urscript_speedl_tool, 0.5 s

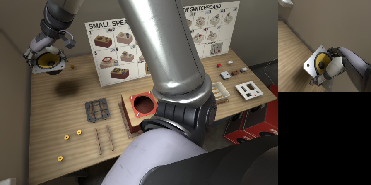R -278 397 348, -2 100 -1, -95 -2 -32, 81, tips 12 -11 102, 18 96 99, 4 96 101, -10 96 99. Base. Camera 630, 8 85 52, 100 -9 0

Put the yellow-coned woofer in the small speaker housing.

speedl(in_tool([0.118, -0.069, -0.002, 0.01, 0.01, -0.06]), a=5)
rq_move(4)
set_thumb([0.003, 0.000, 0.000])
set_index([0.000, 0.000, 0.000])
set_middle([0.000, 0.000, 0.000])
set_ring([-0.001, -0.002, 0.000])
set_base([0.000, 0.000, 0.000])
